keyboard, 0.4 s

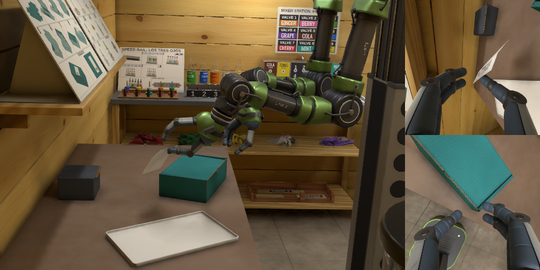R 118 496 1670, -45 89 2, -56 -30 77, 37, tips 0 -28 146, 12 26 147, -12 26 146. L -78 402 1369, -91 41 -2, 41 91 1, 24, tips 0 22 146, 12 -19 147, -12 -19 147. Base. Camera 1422, 1 27 96, 100 -3 0

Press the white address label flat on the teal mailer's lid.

R> a23 r5 w29 e14 l6 x1 L> thumb 0 0 -1
